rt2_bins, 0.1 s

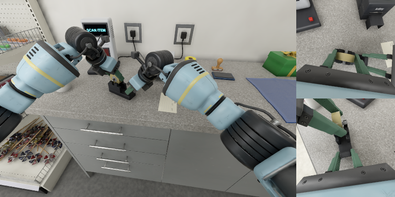R 659 147 958, 28 58 -77, 91 -42 2, 32. L 695 221 997, 48 -23 -85, -42 -91 0, 54. Head 8 40. Camera 209 11 1290, 76 10 -64, 13 -99 0

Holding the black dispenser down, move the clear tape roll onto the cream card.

0 128 128 128 128 128 128 204 128 128 138 128 128 128 152 128 128
